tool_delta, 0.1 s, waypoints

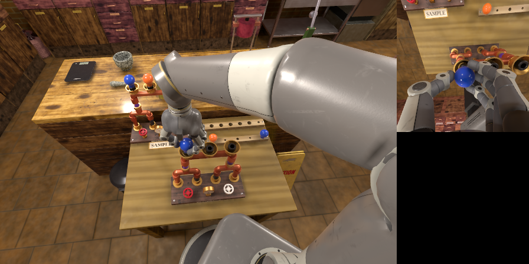R -46 529 320, 1 100 0, 100 -1 -3, 41, tips 0 -29 175, 30 19 176, 0 36 179, -30 18 176. Base. Head 32 55. Camera 922, 0 82 57, 100 0 0

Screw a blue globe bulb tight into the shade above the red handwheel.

R503500500501499527485t500515495i500501500m500480496r500498499 B500500500 E499500
